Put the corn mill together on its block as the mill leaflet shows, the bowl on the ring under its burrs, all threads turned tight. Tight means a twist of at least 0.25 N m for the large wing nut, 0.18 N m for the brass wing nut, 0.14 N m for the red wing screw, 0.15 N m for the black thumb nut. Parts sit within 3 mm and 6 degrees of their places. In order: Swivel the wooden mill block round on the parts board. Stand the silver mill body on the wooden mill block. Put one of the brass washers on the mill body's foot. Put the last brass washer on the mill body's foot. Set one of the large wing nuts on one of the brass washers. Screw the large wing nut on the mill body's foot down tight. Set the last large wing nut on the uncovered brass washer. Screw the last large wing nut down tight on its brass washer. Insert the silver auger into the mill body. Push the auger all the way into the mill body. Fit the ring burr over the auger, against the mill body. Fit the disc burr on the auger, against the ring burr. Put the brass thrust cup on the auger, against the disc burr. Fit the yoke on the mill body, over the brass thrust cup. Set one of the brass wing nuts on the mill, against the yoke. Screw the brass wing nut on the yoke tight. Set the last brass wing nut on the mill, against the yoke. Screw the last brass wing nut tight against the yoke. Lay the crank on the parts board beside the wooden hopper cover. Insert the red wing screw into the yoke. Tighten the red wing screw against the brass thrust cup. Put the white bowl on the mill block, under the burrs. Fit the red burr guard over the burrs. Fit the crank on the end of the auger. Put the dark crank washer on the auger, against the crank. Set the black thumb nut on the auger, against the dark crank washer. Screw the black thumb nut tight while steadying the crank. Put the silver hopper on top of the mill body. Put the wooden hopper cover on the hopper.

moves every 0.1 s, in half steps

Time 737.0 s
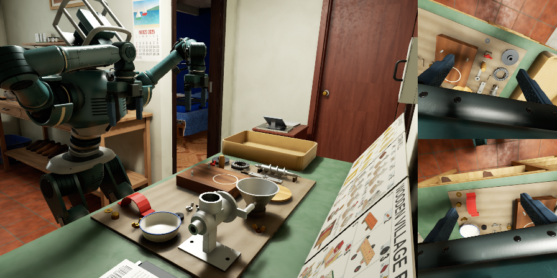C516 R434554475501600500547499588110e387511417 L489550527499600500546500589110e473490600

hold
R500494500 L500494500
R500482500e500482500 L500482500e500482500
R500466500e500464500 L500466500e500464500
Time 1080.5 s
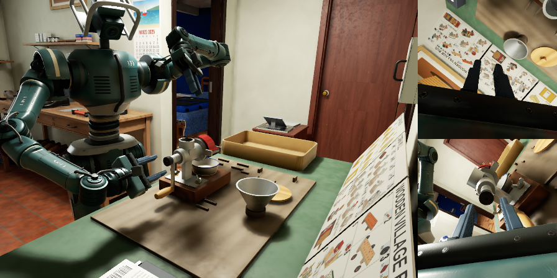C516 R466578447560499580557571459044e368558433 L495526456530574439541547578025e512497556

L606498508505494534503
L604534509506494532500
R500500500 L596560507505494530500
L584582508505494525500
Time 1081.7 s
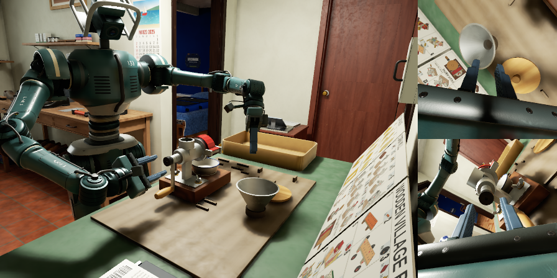C516 R466578447560499580557571459044e368558433 L539577460497586449508551586028e516528559

L513578480
L505544482
L501516494
hold
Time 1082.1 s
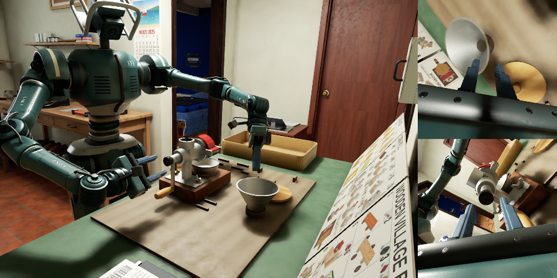C516 R466578447560499580557571459044e368558433 L540587457495586450508550586028e514533554

hold
hold
hold
L500498500
hold
L500498500
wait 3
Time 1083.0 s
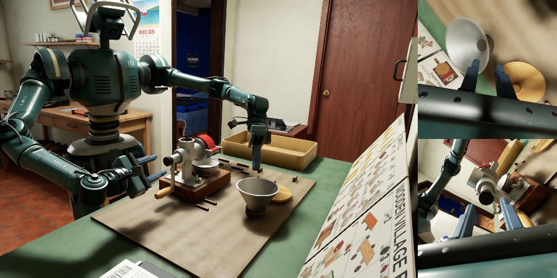C516 R466578447560499580557571459044e368558433 L540587458495586450508550586028e514533554

L499516488
L499532479
L498538478
L498532483
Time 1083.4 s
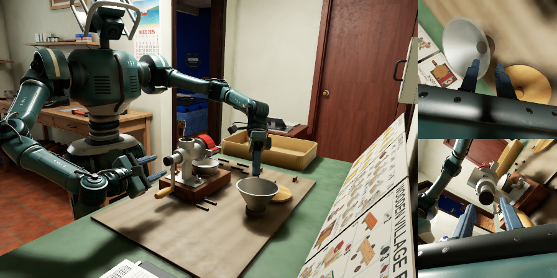C516 R466578447560499580557571459044e368558433 L540592454495586450508550586028e512535550

L498526486
L498522487
L499514493
hold
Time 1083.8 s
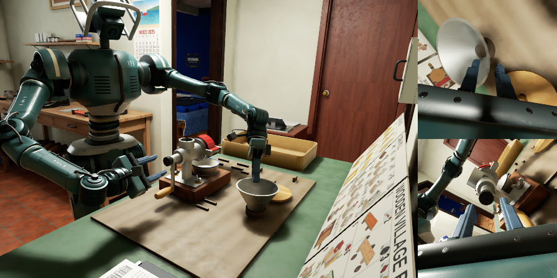C516 R466578447560499580557571459044e368558433 L540597452495586450508550586028e510537546

hold
L498500499502500501472
hold
L500500500500500500500
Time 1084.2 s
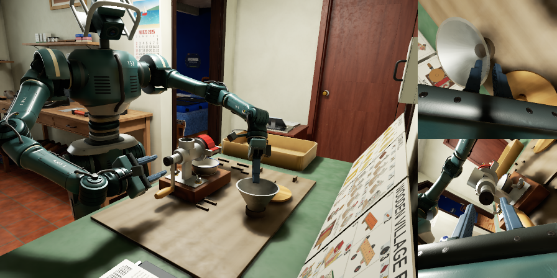C516 R466578447560499580557571459044e368558433 L540597452495587450507550586019e510537545

L502500501
hold
hold
L500496500
L500482500
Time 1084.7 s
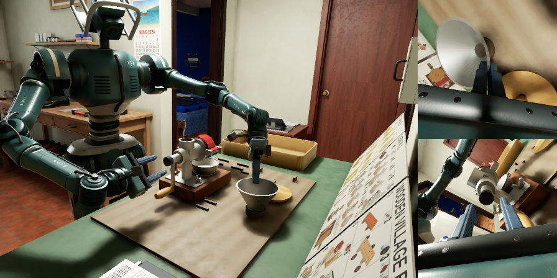C516 R466578447560499580557571459044e368558433 L540597452495587450507550586004e510537546

L501464498
L499452497
L500452500
L502470501
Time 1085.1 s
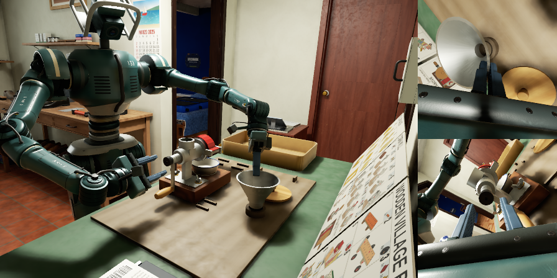C516 R466578447560499580557571459044e368558433 L540589452495587451508549587004e511533546

L501486498
hold
hold
L486460510497504501500
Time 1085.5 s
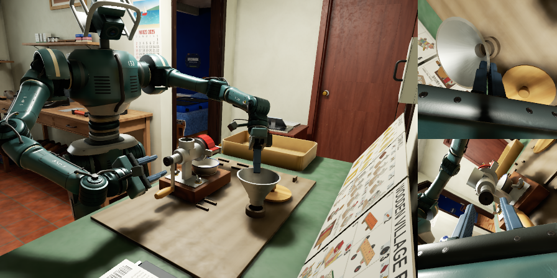C516 R466578447560499580557571459044e368558433 L540588452495587451507549587004e511533546

L469424520498510499500
L452402531498516499500
L437406539500520500500
L430410543500522500500e520456553
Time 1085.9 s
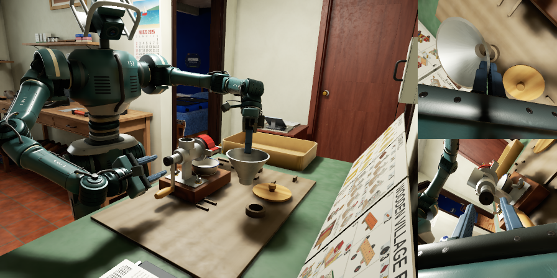C516 R466578447560499580557571459044e368558433 L533574456492587452514549586004e516526556

L425412544500524500500
L423416548499524502500
L420420549499526502500
L417426551499526502500
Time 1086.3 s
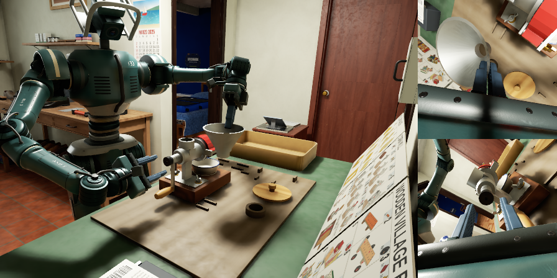C516 R466578447559499580557571459044e368558433 L515554467482587455531549582004e518518566

L413432554499528502500
L410440557497530501500
L412452556496528503500
L430484543498522504500
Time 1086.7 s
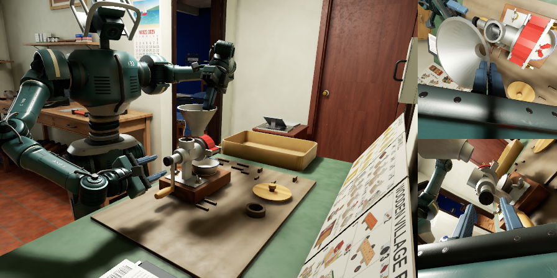C516 R466578447559499580557571459044e368558433 L497542478473587458546549574004e519515573

L455514526499514502500
L480520512499508502500e501504512
L493508505
hold
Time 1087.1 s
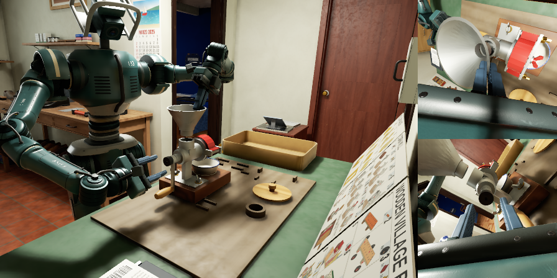C516 R466578447560499580557571459044e368558433 L492545482470587460551550570004e519515575

hold
hold
hold
L500508500
L500518500
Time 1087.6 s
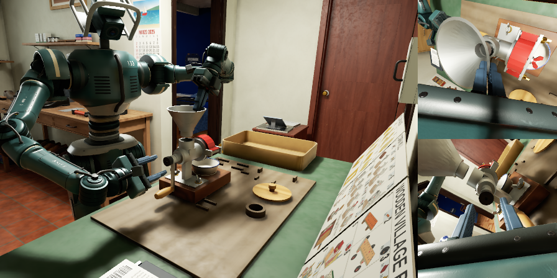C516 R466578447560499580557571459044e368558433 L491546482470587460551550570004e519516576

L500522500
L500518500
L500518500
L500516500
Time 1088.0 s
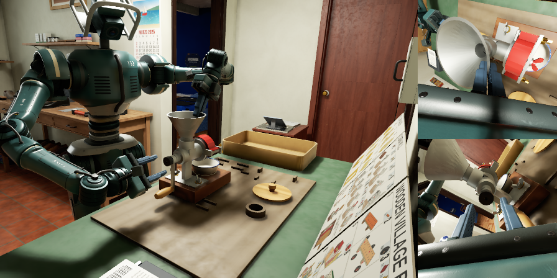C516 R466578447560499580557571459044e368558433 L491551482470587461551550570004e519518576

L500516500
L500516500
L500512500
hold
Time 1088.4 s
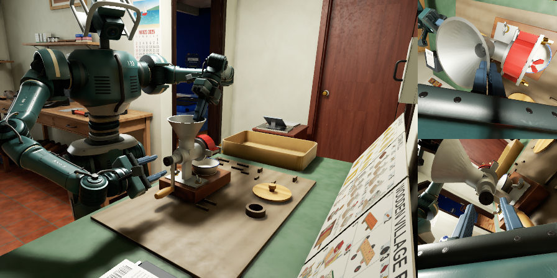C516 R466578447560499580557571459044e368558433 L492554482470587460551550570004e519519576

hold
L500498500499500502500
hold
L498498499500500500519
hold
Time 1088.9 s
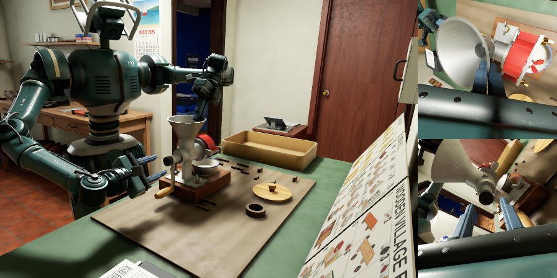C516 R466578447560499580557571459044e368558433 L492554482469587460550550570006e519519576

hold
hold
L503498504
L506482510
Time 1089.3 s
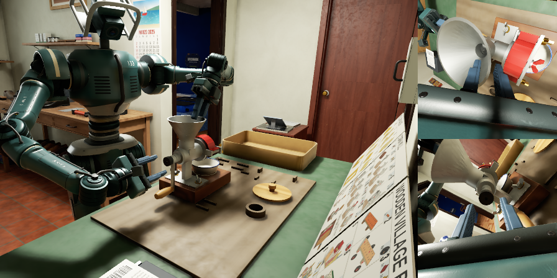C516 R466578447560499580557571459044e368558433 L492553482469587460550550570023e519519577

L513464518
L516454522
L516458522
L510474512
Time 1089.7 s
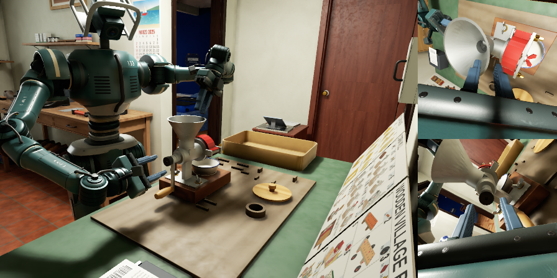C516 R466578447560499580557571459044e368558433 L494545486470586460551550570023e519517580

L504490505
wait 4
L500502500
hold
hold
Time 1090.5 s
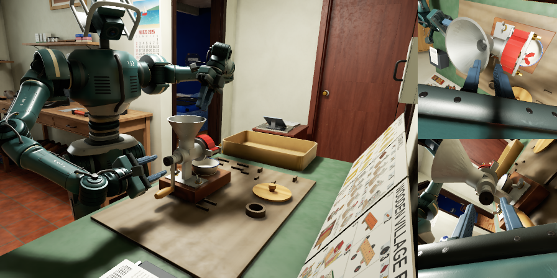C516 R466578447560499580557571459044e368558433 L495544487469587460551550570023e519516580

hold
L517490507501498498500
L536486512502498492506
L562516503506498485500
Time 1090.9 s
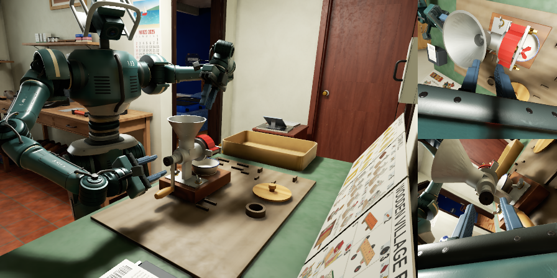C516 R466578447560499580557571459044e368558433 L498543488472587461551549571027e519516581

L577556486507496479508
L585580476510494476500e500508478
L585582475509494473504
L585582476509496473500
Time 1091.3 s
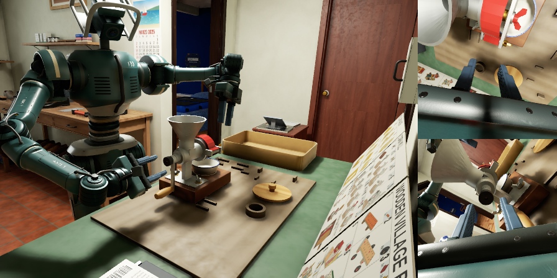C516 R466578447560499580557571459044e368558433 L517559483490594466556533576039e519517577

L585582476509496473504
L586582477509494473500
L586580477509494473500
L585580476508494475500
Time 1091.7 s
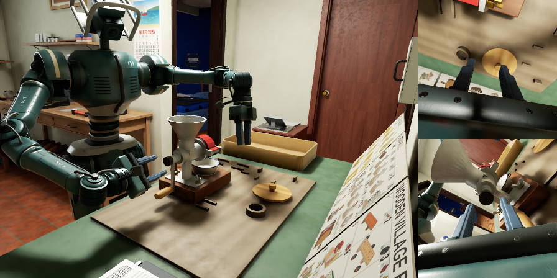C516 R466578447560499580557571459044e368558433 L535575479508596473558517579043e519521569

L585580475509496473500
L585580476511496474500
L580578476510496476500
L562574481505496482500
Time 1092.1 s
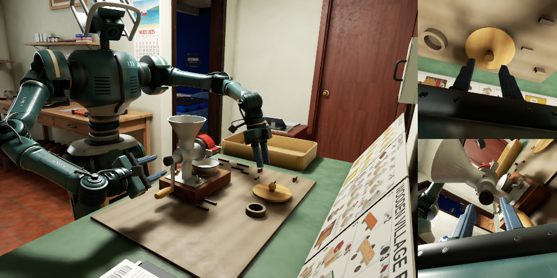C516 R466578447560499580557571459044e368558433 L552592474525595481558502582043e516527557

L541566483501498489500
L519540490
L507516495
hold
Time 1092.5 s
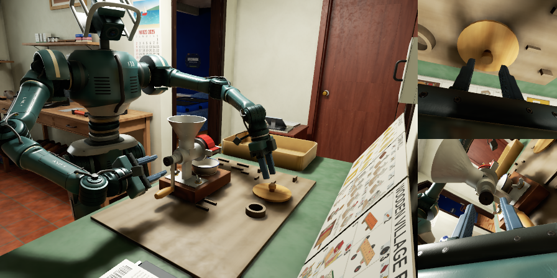C516 R466578447560499580557571459044e368558433 L556599473527594481557500582043e513532551

L498500499
L498502499
L505518496
L511536492
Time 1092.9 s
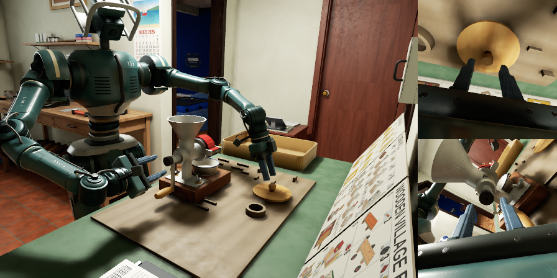C516 R466578447560499580557571459044e368558433 L556601472528594481557500582043e513532551

L512540490
L511534492
L507526495
L505524496
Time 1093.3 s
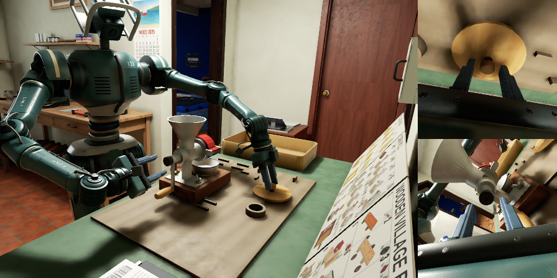C516 R466578447560499580557571459044e368558433 L558608471527594481557500582043e510537546

L504514497
L501506498
hold
L500500500501500498491
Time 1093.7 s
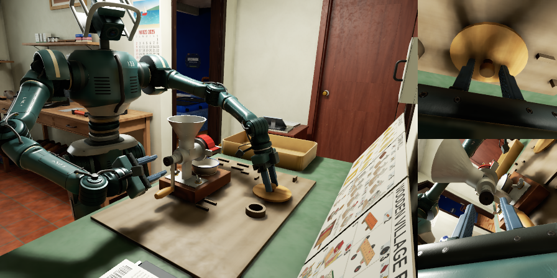C516 R466578447560499580557571459044e368558433 L558610470528594481557500582042e509538545

hold
L500498500500500500491
L500500500500500500491
L502500501500500500491
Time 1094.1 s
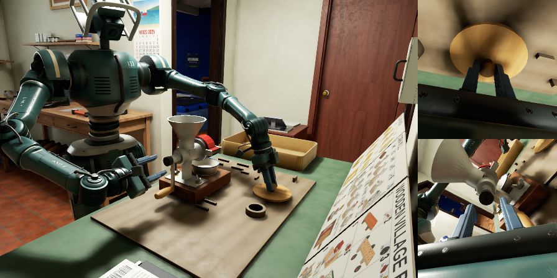C516 R466578447560499580557571459044e368558433 L558609470528594481557500582025e509538545

L500500500
L500498500500500500491
L500488500
L501476498
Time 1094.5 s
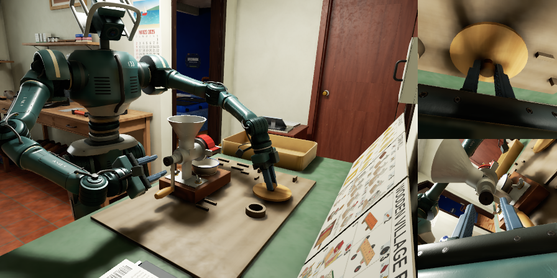C516 R466578447560499580557571459044e368558433 L559608470528594481557500582024e510537545

L501468498
L500470500
L499482502
L500492500
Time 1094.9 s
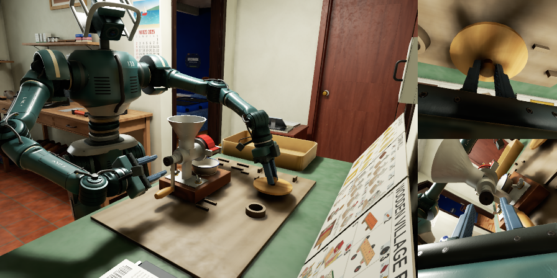C516 R466578447560499580557571459044e368558433 L559603470528594481557500582024e511534546

hold
hold
L496460500
L488420501500502500500
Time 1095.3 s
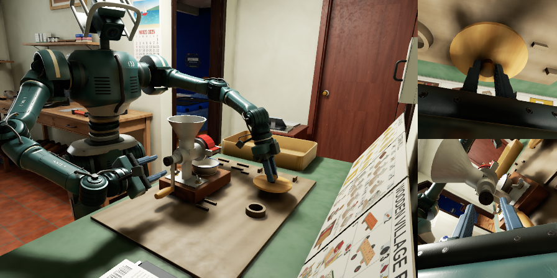C516 R466578447560499580557571459044e368558433 L558598470528594481557500582024e511533547

L475392500500506500500
L459392501501508503500
L450388501501510503500
L448388500502512501500
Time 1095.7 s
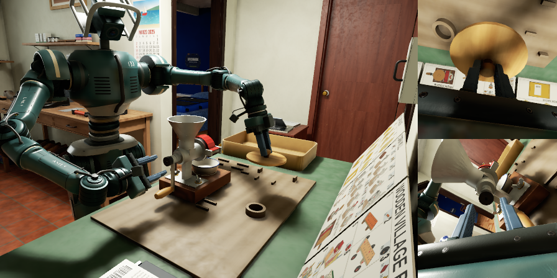C516 R466578447559499580557571459044e368558433 L551578470526594480561500579024e515522553

L444390500502512501500
L438392502502512501500
L432396501500514500500
L426398500500516500500
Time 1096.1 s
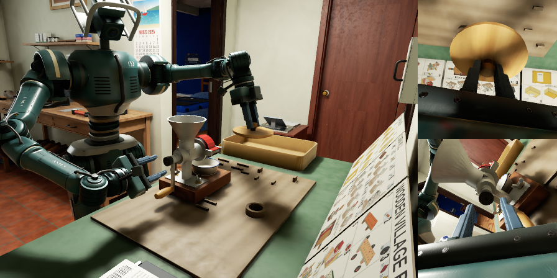C516 R466578447559499580557571459044e368558433 L537553470524594477569500572024e516512557

L421404499502516501500
L416408501501518503500e491450500
L408418499499520502500
L401430500500520500500
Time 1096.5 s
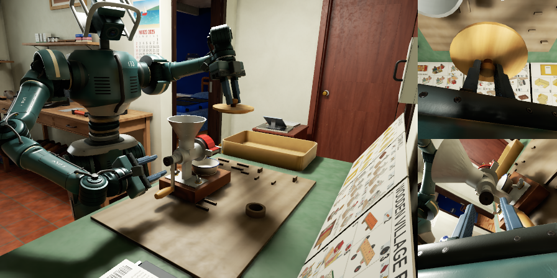C516 R466578447559499580557571459044e368558433 L519535471520594474578500562024e514502557

L389448501500522500500
L385466501500524500500
L385498501500526500500
L392528500500524500500
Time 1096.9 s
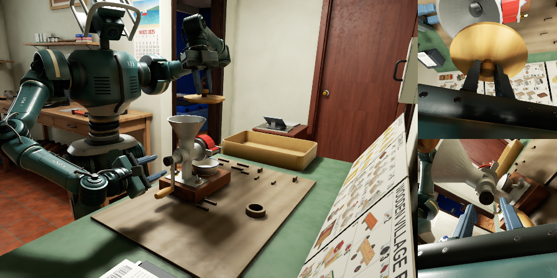C516 R466578447559499580557571459044e368558433 L495531471517594471588500548024e512498555

L412554499499518502500
L436562501499512502500
L468544501
L488516501500504500500
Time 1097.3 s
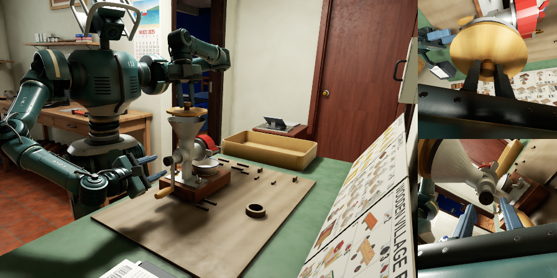C516 R466578447559499580557571459044e368558433 L484540471514594469591500542024e512502552

hold
hold
L502508501
L502518501
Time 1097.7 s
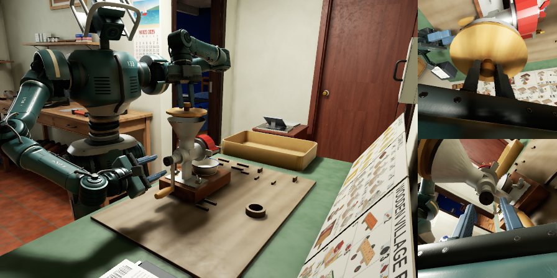C516 R466578447560499580557571459044e368558433 L484541471514594469591500541024e513502552

L502520501
L500516500
L500514500
L500514500
